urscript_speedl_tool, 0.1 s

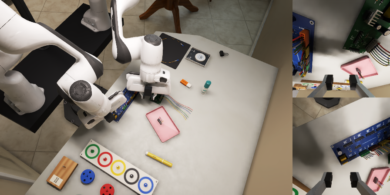R -133 790 357, 18 97 16, 78 -24 58, 34. L 40 790 450, -2 93 -36, 99 -2 -12, 31. Camera 859, 3 87 49, 100 -4 0

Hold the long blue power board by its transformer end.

speedl(in_tool([0.002, 0.029, 0.025, 0.22, -0.40, -0.55]), a=5) # right
rq_move(147) # right
speedl(in_tool([0.079, -0.081, -0.030, 0.24, 0.05, 0.57]), a=5) # left
rq_move(157) # left
